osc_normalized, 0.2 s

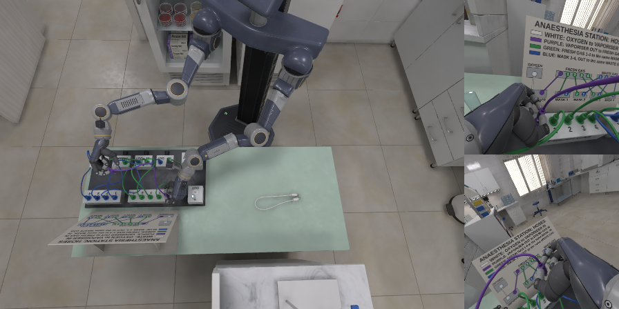R 787 -245 1021, 30 78 -55, 94 -35 0, 3, tips 17 33 106, 19 58 108, 6 45 63, -10 43 55, -22 42 50. L 757 -67 841, 44 -58 -69, -78 -63 3, 3, tips 17 -33 107, 18 -57 109, 7 -45 63, -10 -43 56, -22 -41 51. Base. Camera 831 268 1963, -33 -13 -93, -46 89 4

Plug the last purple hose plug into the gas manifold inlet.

[0.000, 0.000, 0.000, 0.000, 0.000, 0.000, 1.00, 0.000, 0.000, 0.000, 0.000, 0.000, 0.000, 0.000, 0.000, 0.000, 0.000, 0.000, 0.000, 0.000, 0.000, 0.000, 0.002, -0.002, -0.015, -0.010, -0.011, 0.000, 1.00, 0.000, 0.000, 0.000, 0.000, 0.000, 0.000, 0.000, 0.000, 0.000, 0.000, 0.000, 0.000, 0.000, 0.000, 0.000, 0.000, 0.000, 0.000]
